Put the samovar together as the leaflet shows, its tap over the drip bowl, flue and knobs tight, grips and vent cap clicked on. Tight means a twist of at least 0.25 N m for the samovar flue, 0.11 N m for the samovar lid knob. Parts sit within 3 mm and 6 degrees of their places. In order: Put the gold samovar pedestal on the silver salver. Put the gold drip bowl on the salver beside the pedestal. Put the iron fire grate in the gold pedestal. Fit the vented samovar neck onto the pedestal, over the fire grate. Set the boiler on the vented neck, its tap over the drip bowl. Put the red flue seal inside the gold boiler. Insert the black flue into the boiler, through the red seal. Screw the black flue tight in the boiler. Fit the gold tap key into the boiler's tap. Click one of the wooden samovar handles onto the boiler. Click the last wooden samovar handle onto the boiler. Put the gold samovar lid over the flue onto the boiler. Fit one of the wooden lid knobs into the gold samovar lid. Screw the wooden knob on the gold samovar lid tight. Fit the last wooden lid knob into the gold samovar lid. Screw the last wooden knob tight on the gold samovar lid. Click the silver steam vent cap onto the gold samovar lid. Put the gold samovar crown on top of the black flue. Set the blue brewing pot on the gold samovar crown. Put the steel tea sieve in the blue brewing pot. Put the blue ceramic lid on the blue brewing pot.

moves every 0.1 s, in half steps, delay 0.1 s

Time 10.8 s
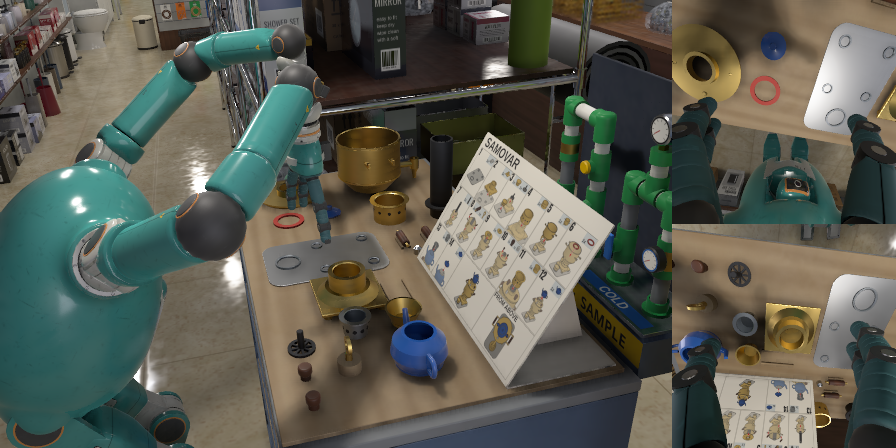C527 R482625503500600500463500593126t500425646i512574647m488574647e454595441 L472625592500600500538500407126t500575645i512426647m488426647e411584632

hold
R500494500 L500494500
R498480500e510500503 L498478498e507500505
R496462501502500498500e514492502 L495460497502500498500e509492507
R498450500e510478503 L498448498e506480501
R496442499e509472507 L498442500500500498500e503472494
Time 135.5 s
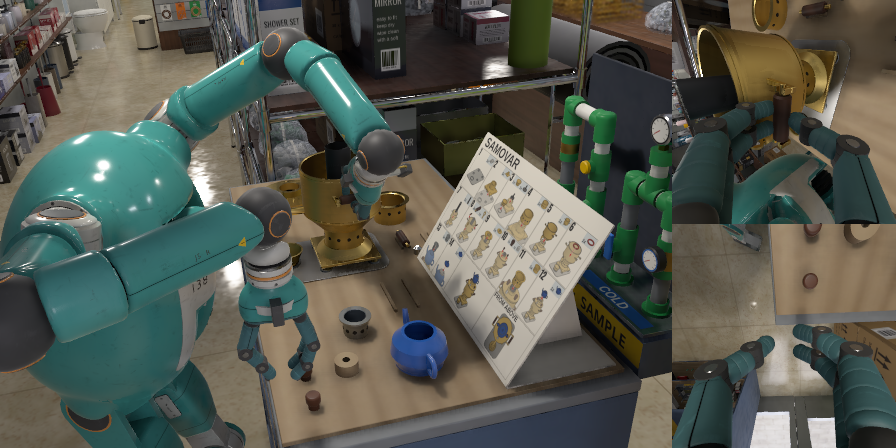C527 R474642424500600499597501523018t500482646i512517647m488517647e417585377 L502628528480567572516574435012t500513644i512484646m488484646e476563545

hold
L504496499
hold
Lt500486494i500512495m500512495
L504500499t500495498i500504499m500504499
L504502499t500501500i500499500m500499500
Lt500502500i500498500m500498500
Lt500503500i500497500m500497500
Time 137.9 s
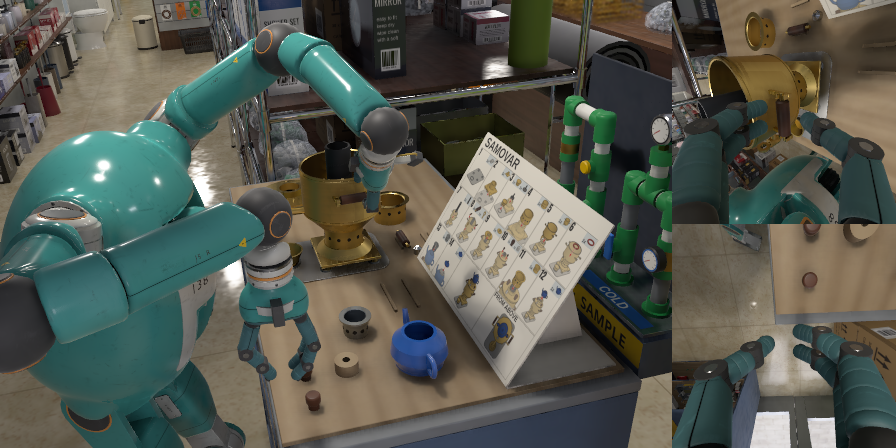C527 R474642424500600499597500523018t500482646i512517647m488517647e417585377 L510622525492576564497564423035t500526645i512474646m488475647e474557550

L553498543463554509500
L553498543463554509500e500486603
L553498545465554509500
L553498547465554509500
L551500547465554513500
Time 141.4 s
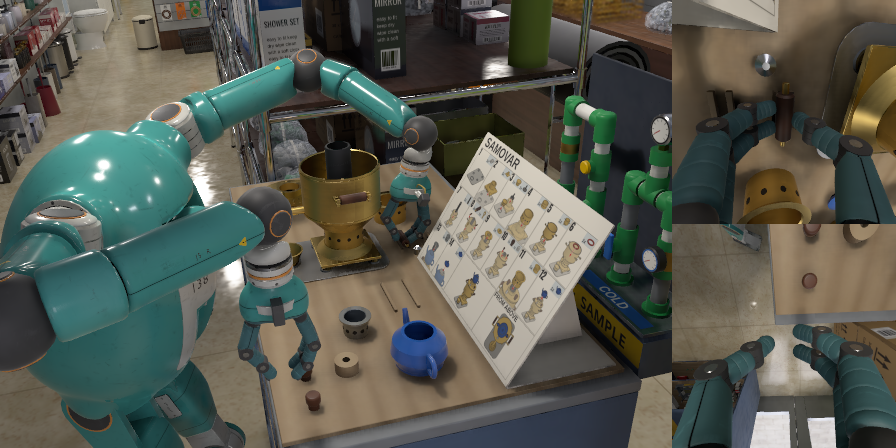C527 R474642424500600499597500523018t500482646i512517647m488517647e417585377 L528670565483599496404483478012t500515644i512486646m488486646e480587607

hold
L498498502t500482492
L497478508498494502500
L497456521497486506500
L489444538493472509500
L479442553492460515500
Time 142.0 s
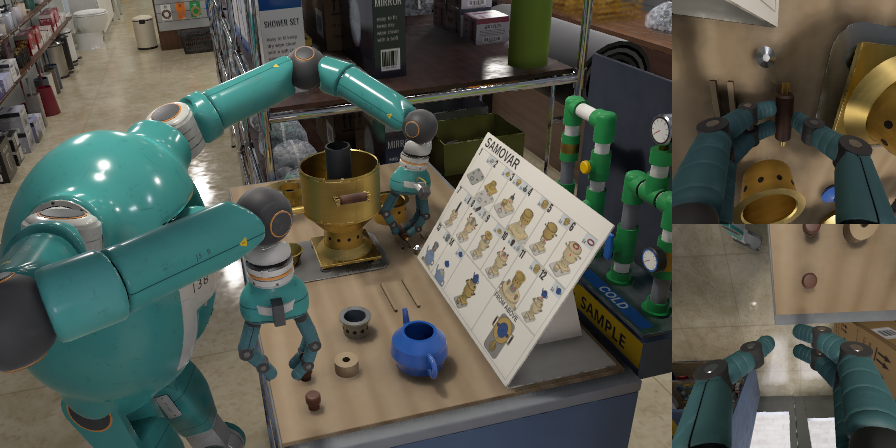C527 R474642424500600499597500523018t500482646i512517647m488517647e417585377 L526662569480598491408478467012t500515644i512486646m488486646e476584611

L473440566491452519500
L467440569489446520500
L461438564486444518500e441480557
L453436555484446518500
L446432546482446517500
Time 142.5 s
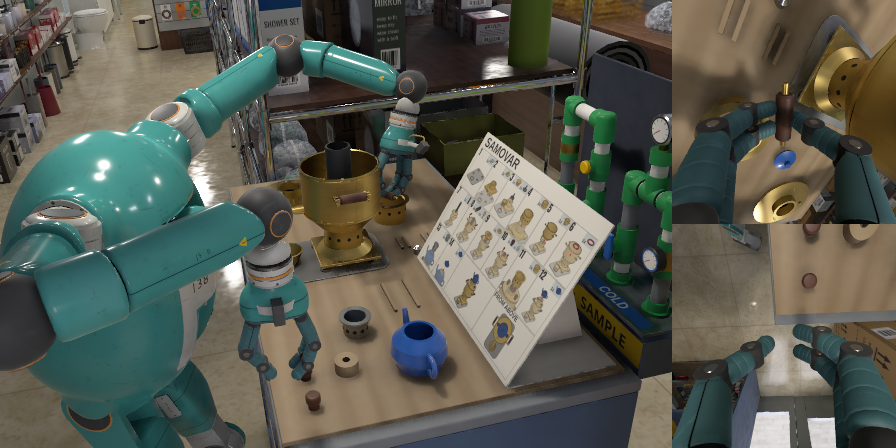C527 R474642424500600499597500523018t500482646i512517647m488517647e417585377 L518647585474592470435460435012t500515644i512486646m488486646e461580627

L441432539480446515500
L436430533479446511500
L435432529479446509500
L436436519477446507500
L440446502477446505500
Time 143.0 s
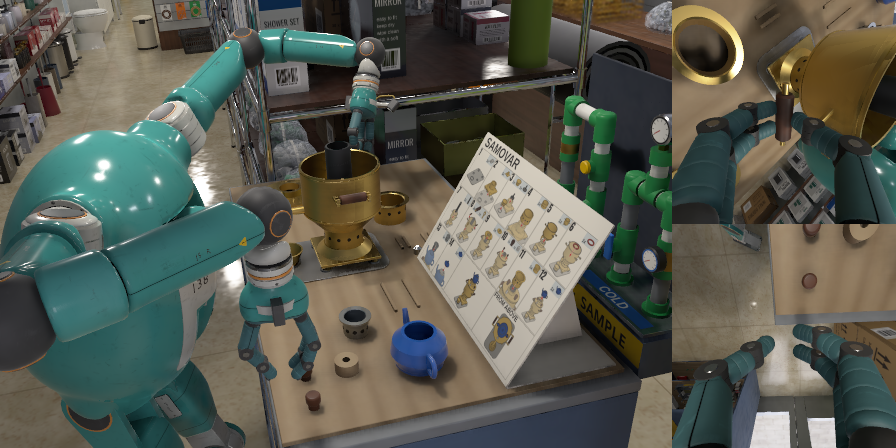C527 R474642424500600499597500523018t500482646i512517647m488517647e417585377 L501628594487581442479441422012t500515644i512486646m488486646e432581643

L446466477476446503500
L453484456478450501500
L465504452482462501500e423534511
L476516461488474500500
L491514477494486501500
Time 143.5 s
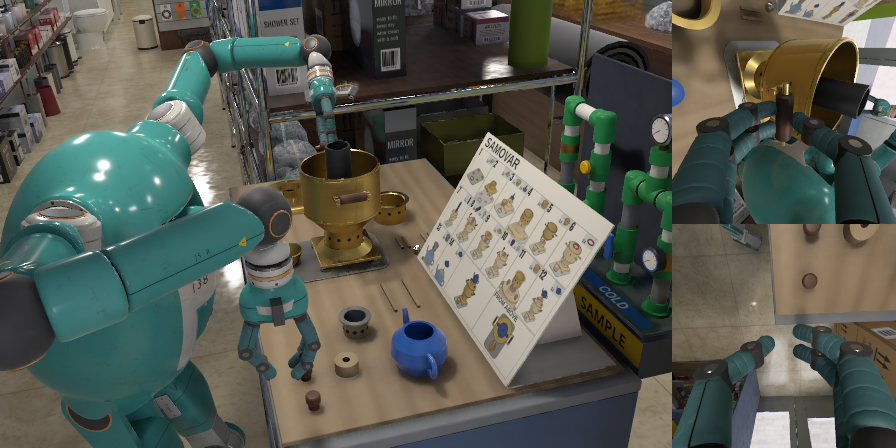C527 R474642424500600499597501522018t500482646i512517647m488517647e417585377 L489623585514568428512427433012t500515644i512486646m488486646e408589648

hold
hold
hold
L500508500498504502500
L500516500499508504500
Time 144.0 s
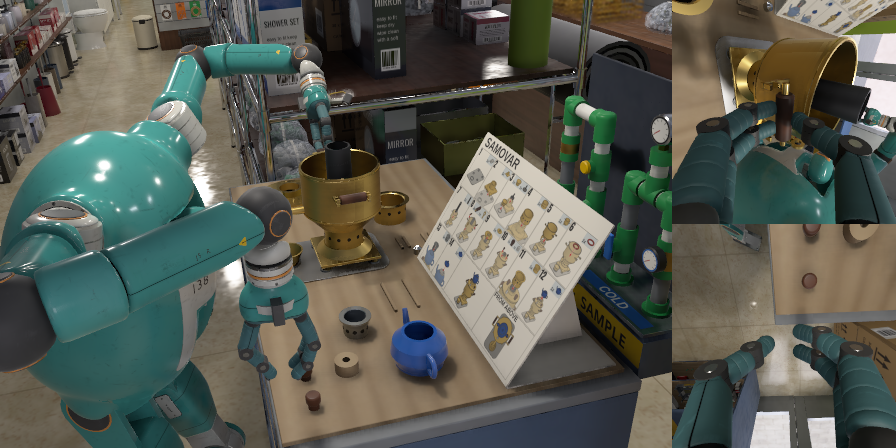C527 R474642424500600499597500523018t500482646i512517647m488517647e417585377 L488624583517567428515426435012t500515644i512486646m488486646e408589648

L500516502499506504500
L500512502
L500512500
L500512498
L500512500
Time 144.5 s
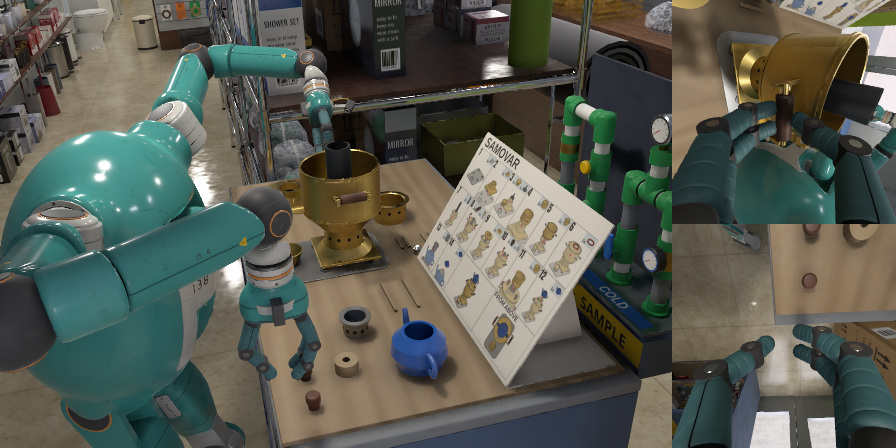C527 R474642424500600499597500523018t500482646i512517647m488517647e417585377 L488628583513567426515425435012t500515644i512486646m488486646e409588648

L500510500
L500510500
hold
L500508500i500512496
hold
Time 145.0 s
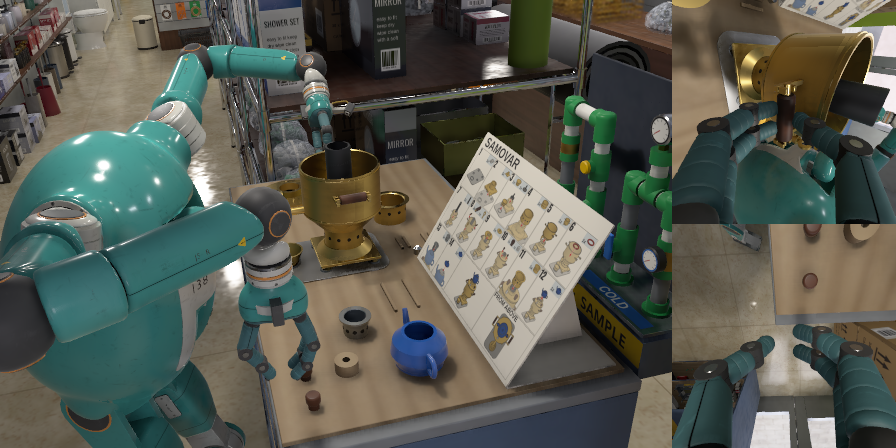C527 R474642424500600499597501523018t500482646i512517647m488517647e417585377 L488628583513566426514425435012t500516645i512487645m488487646e409588648

hold
L500500500
L500494500
hold
hold
L500496500
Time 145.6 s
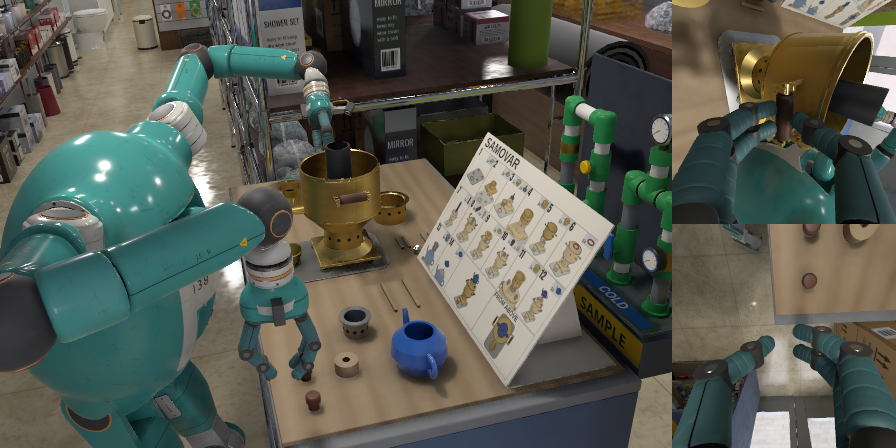C527 R474642424500600499597500523018t500482646i512517647m488517647e417585377 L488628583513567427514425435012t500515645i512486646m488486647e409588648

Li500514494m500516493
Lt500486494i500511496m500512495
L500500500t500495499i500504499m500504499
L500502500t500501500i500499500m500499500
Lt500502500i500498500m500498500
Lt500503500i500497500m500497500
Lt500504500i500496500m500496500
L500500502t500508500i500494500m500494500
L498490514t500505500
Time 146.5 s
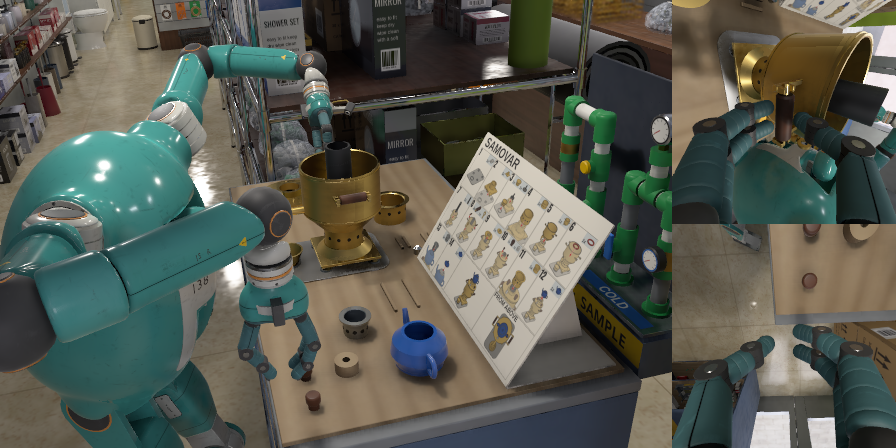C527 R474642424500600499597500523018t500482646i512517647m488517647e417585377 L488628583513567426514425435023t500521645i512480647m488480647e409588648

L496476527t500503500
L495470533
L494472531t500501500
L497484519
L499494506
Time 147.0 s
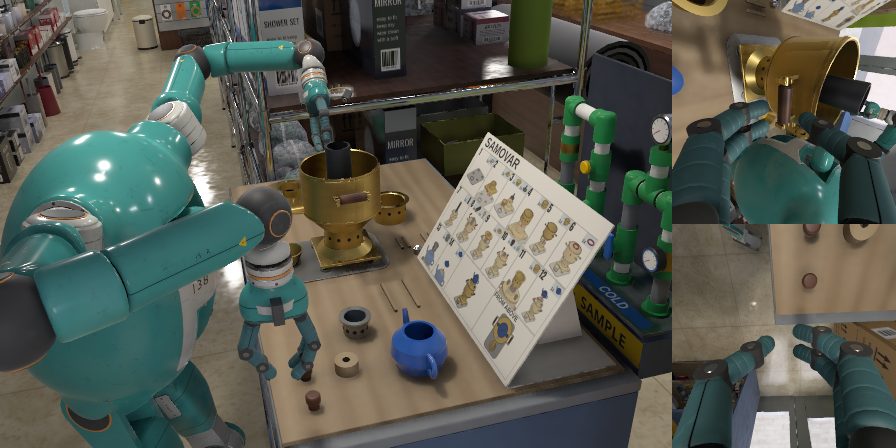C527 R474642424500600499597500523018t500482646i512517647m488517647e417585377 L487622591513566426515425435030t500524645i512477647m488477647e406589648

hold
hold
L480524531518512501500t500504500i500495500m500495499
L461548564535524501500t500513500i500487500m500487499e490506501
L452558577541526502500t500520500i500480500m500479500e484506500
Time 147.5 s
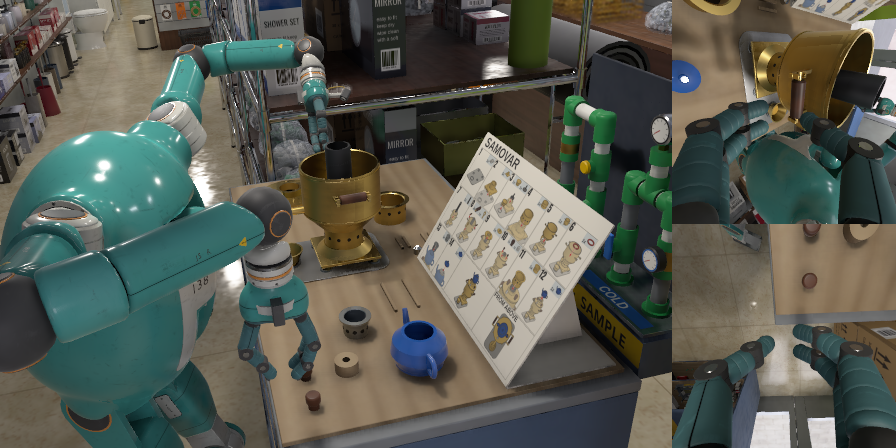C527 R474642424500600499597500523018t500482646i512517647m488517647e417585377 L483627598507575435509434425039t500529645i512473647m488473646e405589648

L452558577543526502500t500524500i500475500m500475500e482506501
L452560575544526500500t500518500e478504499
L454556573544526498500e469500496
L452558573542526496500e461504495
L450558574542526494500e452510493
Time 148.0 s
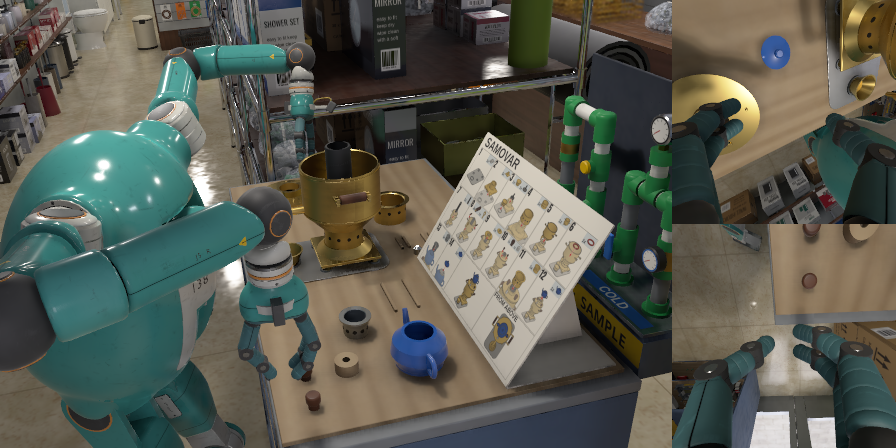C527 R474643424500600499597501523018t500482646i512517647m488517647e417585377 L469644619496595469487469406087t500553645i512448647m488449646e398591647

L453558571539524490500e446508489
L457560565537522493500e450506489
L467558549529518494500e460504489
L478556533520512495500e475502493
L488536516
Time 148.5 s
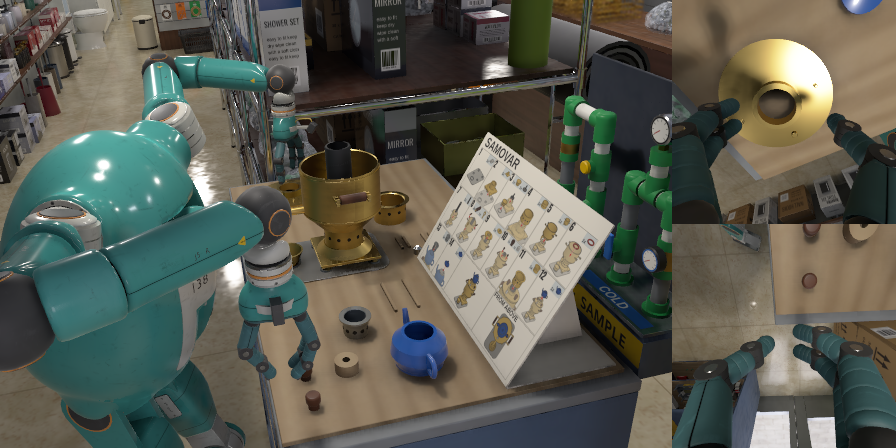C527 R474642424500600499597500523018t500482646i512517647m488517647e417585377 L459661636500600499468499405088t500553645i512448647m488448646e386592645

L497510505
hold
hold
L502514498502500500500t500493500i500504500m500505500
L502528498t500492500i500505500
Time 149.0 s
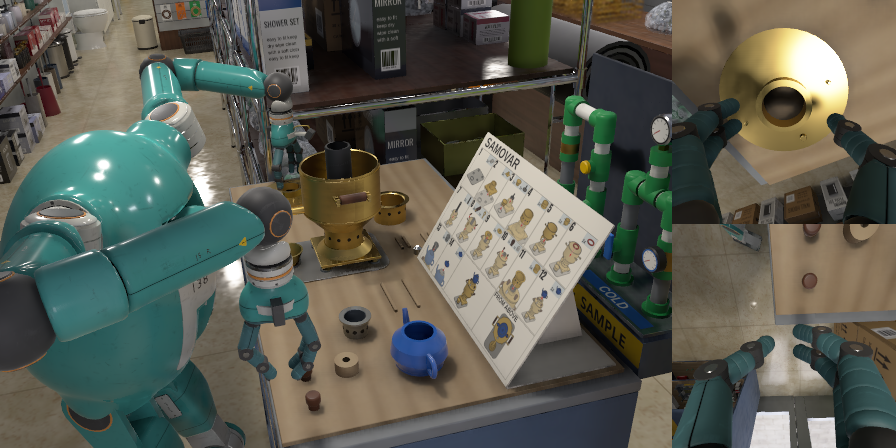C527 R474642424500600499597500523018t500482646i512517647m488517647e417585377 L459663636501600500468500405086t500552645i512449647m488449646e386592645

L500534500t500494500i500505500m500506500
L500532500t500498500i500505500m500506500
L500520500i500505500m500505500
Li500505500m500505500
Lt500498500i500505500m500505500
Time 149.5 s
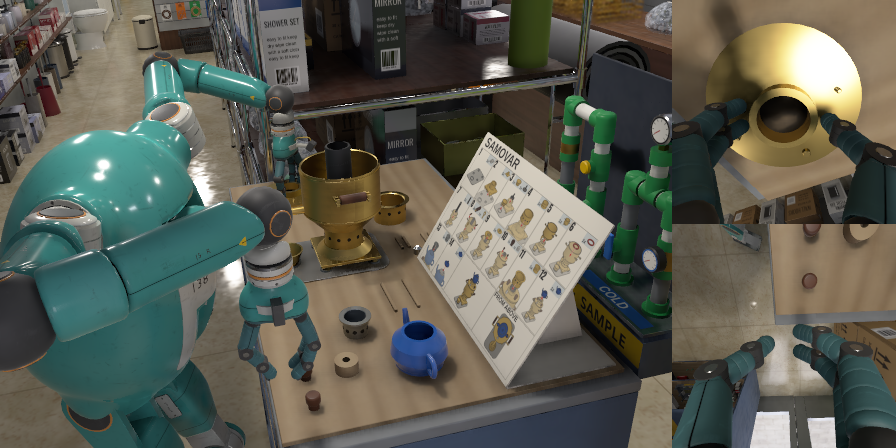C527 R474642424500600499597500523018t500482646i512517647m488517647e417585377 L459669636501600500468500405072t500546645i512457647m488458646e388591645

Lt500497500i500505500m500505500
Lt500496500i500505500m500505500
Lt500495500i500505500m500505500
Lt500495500i500505500m500500501
Lt500495500i500501500m500499500
Lt500493499i500506499m500507499
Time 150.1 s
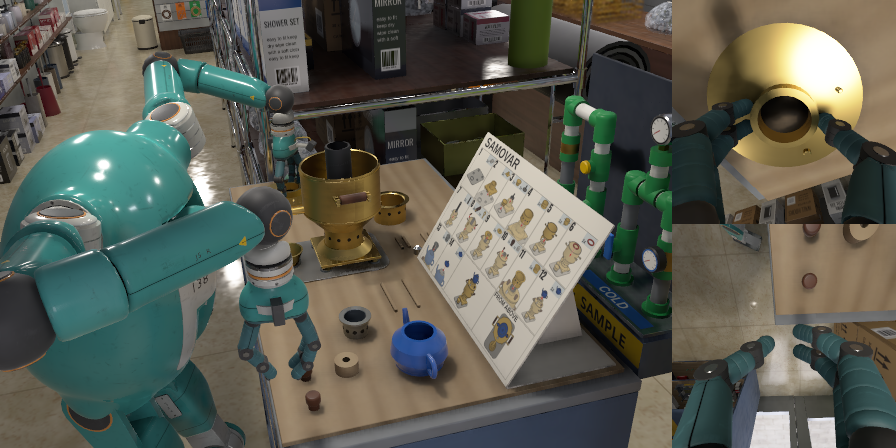C527 R474642424500600499597500523018t500482646i512517647m488517647e417585377 L459669636501600500468500405061t500540645i512462647m488462647e387591645

Lt500484498i500513498m500514498
Lt500478495i500519496m500519496
Li500518497m500517497
L500494498t500476495i500519497m500519497
L503470494t500477495
L506442485
L512418472
L518406459
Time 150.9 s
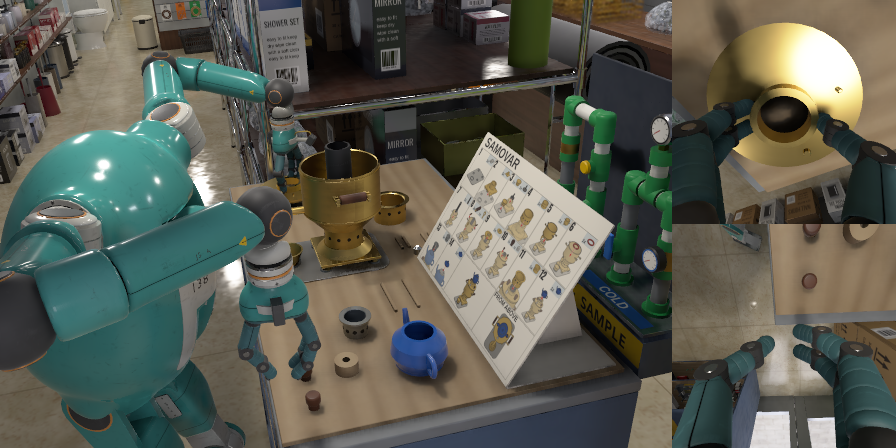C527 R474642424500600499597500523018t500482646i512517647m488517647e417585377 L460660634501600500468500405059t500540645i512463647m488463647e387590645

L524398452e533496507
L525396448e546496510
L525394448e556490510
L525394448e566482507
L525396446e573478504
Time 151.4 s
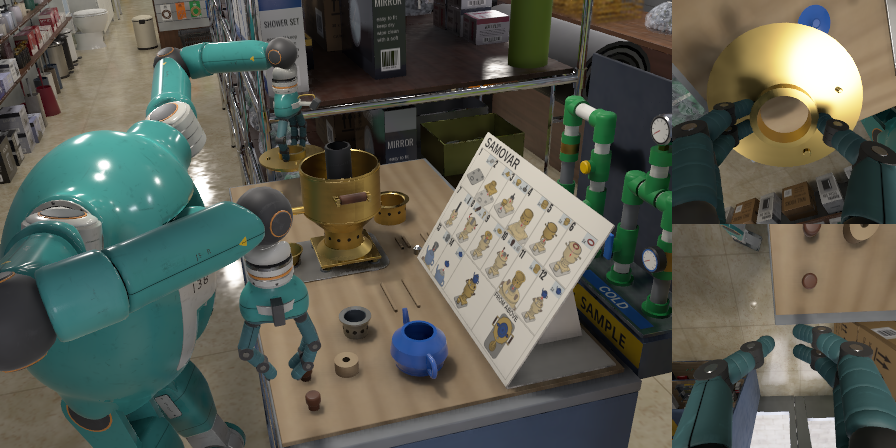C527 R474642424500600499597500523018t500482646i512517647m488517647e417585377 L467629619501600501468501405059t500540645i512463647m488463647e400588647

L527396446
L527396446
L526404442
L531426431
L537448418
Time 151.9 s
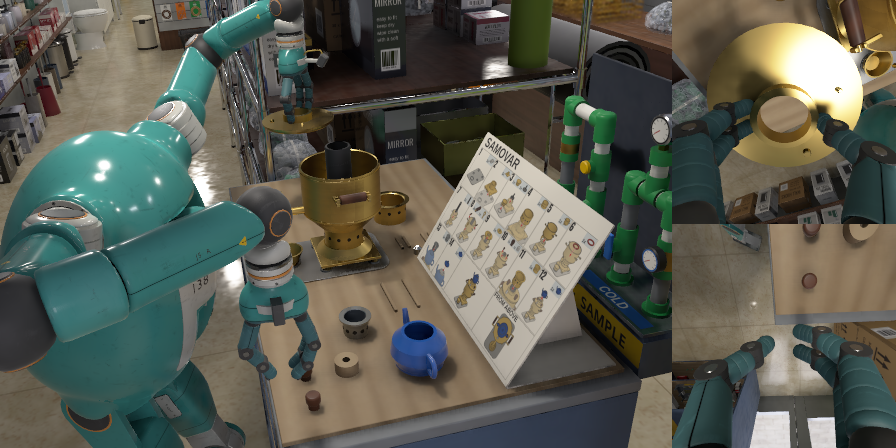C527 R474642424500600499597500523018t500482646i512517647m488517647e417585377 L473605605501600500468501405059t500540645i512463647m488463647e423579645

L543472405
L548490394e593462455
L549500392500502500500
L547498392
L548502394500500500500
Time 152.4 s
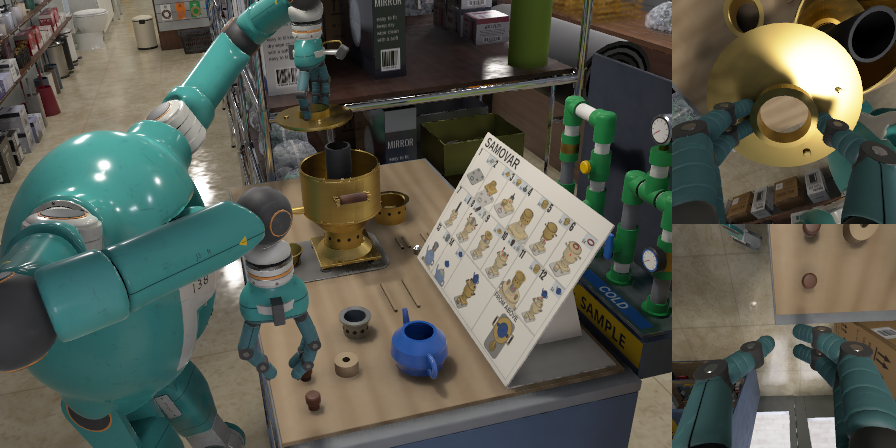C527 R474642424500600499597500523018t500482646i512517647m488517647e417585377 L485600577500600501467501405059t500540645i512463647m488463647e448570631

L544504399
L535512420e555486446
L525518446e533488461
L512512472e516496482
hold
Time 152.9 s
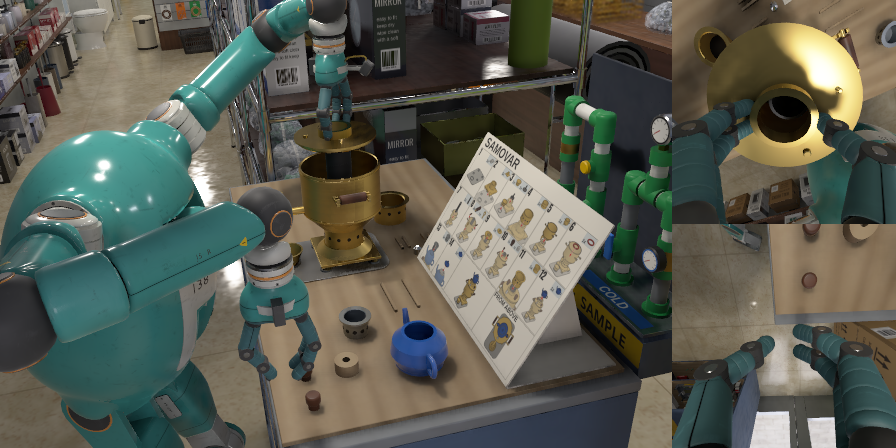C527 R474642424500600499597501523018t500482646i512517647m488517647e417585377 L495603556500600501468501405059t500540645i512463647m488463647e462566618

hold
hold
L500506502
L499512504
L499508504
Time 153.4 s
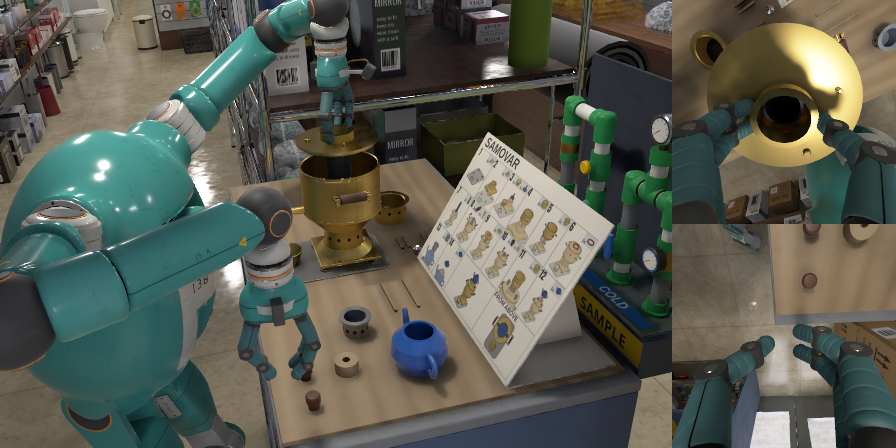C527 R474642424500600499597500523018t500482646i512517647m488517647e417585377 L495604556500600501468501405059t500540645i512463647m488463647e462567619

L500502502
hold
hold
L500502500
L500506498
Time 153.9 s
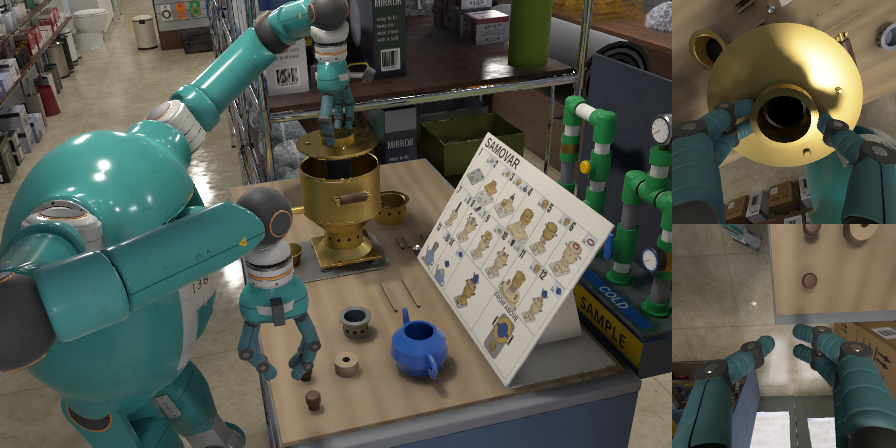C527 R474642424500600499597500523018t500482646i512517647m488517647e417585377 L495605556500600501468501405059t500540645i512463647m488463647e462567619

L500510498
L500512500
hold
L500500500
hold
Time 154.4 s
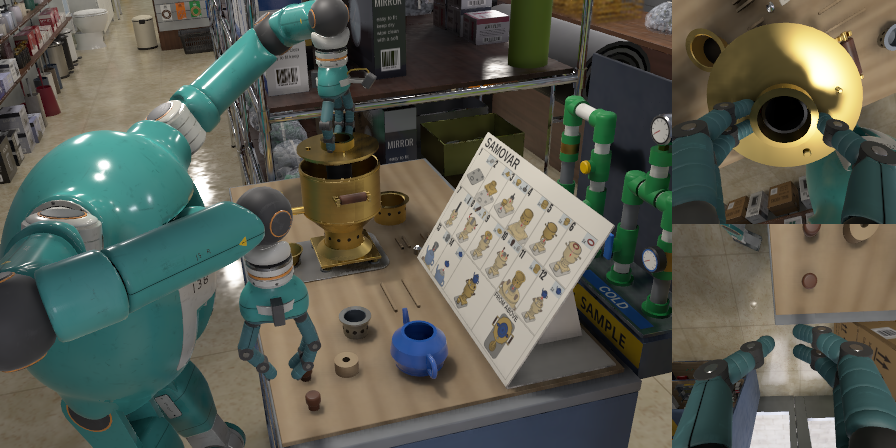C527 R474642424500600499597500523018t500482646i512517647m488517647e417585377 L495608556500600501468501405059t500540645i512463647m488463647e462568620

hold
L500510500
L500522500
L500526500
L500524500
L500526500
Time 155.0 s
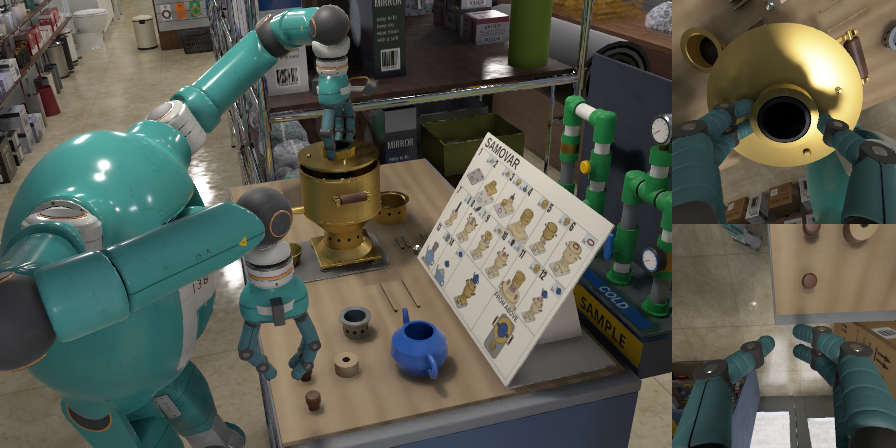C527 R474642424500600499597500523018t500482646i512517647m488517647e417585377 L495613556500600501468501405059t500540645i512463647m488463647e462570621

L498524500
L498514500500498500500
hold
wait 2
Lt500486498i500512498m500511498
Lt500498500i500502500m500502500
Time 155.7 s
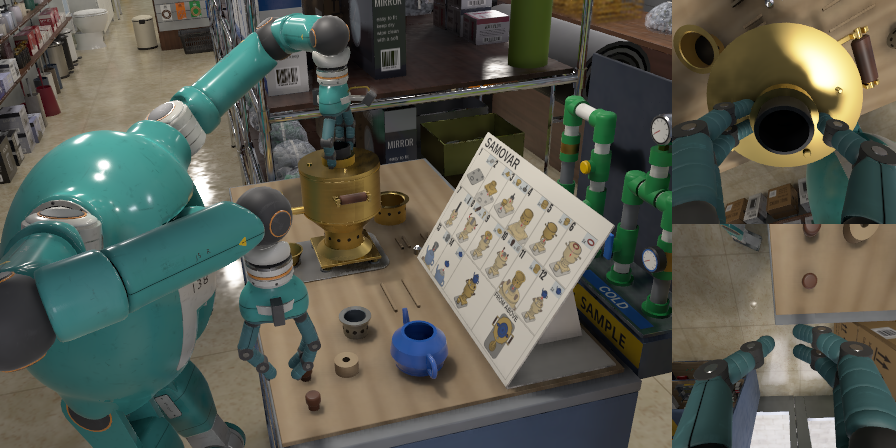C527 R474642424500600499597500523018t500482646i512517647m488517647e417585377 L495616556500600501468501405064t500542645i512461647m488461647e462571621

Lt500501500i500499500m500499500
Lt500502500i500498500m500498500
Lt500503500i500497500m500497500
L500498500t500506500i500493500m500493500
L500486500t500508500i500490500m500490500
L500472500t500505500i500493500m500493500
L500466500
L500468500
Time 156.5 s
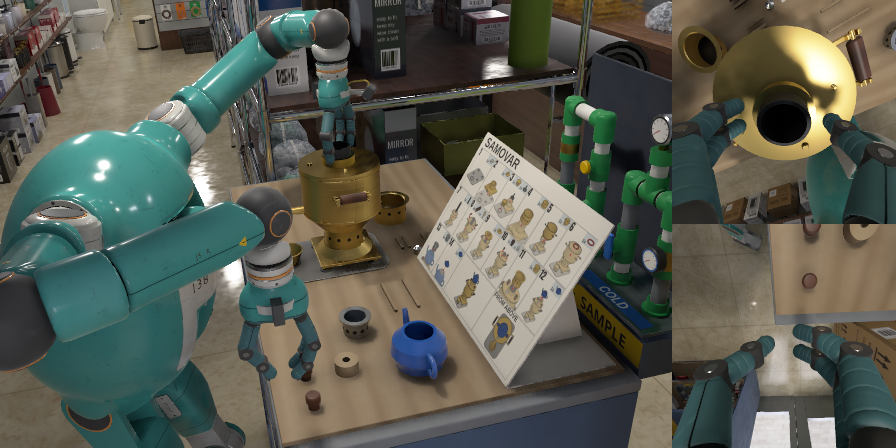C527 R474642424500600499597500523018t500482646i512517647m488517647e417585377 L495610556500600501468501405080t500549645i512452647m488452647e462570621

L500480500
hold
hold
hold
R495466462 L494486454502478500500t500490500i500508500m500508500e515474466
R491432424 L485474407502456500500t500487500i500512500m500512500
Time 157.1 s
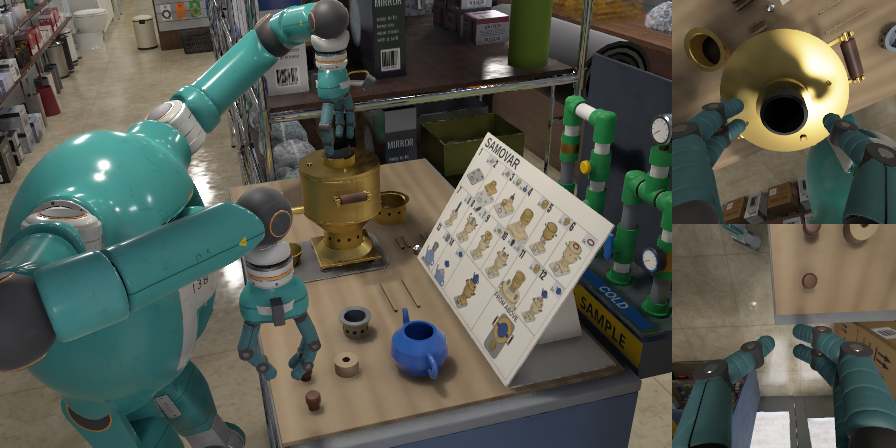C527 R474642423499600499597501523018t500482646i512517647m488517647e415584376 L495609555500600501471501404079t500549645i512452647m488452647e464567617

R489420407 L480474384502448500500i500512500m500512500
R490426413 L482486383502448500500t500489500i500512500m500512500
R493454449 L485506391502448500500t500498500i500502500m500502500
L485526395500448500500t500492499i500506499m500506499e524476410
L486546401500448500500t500499500i500501500m500501500
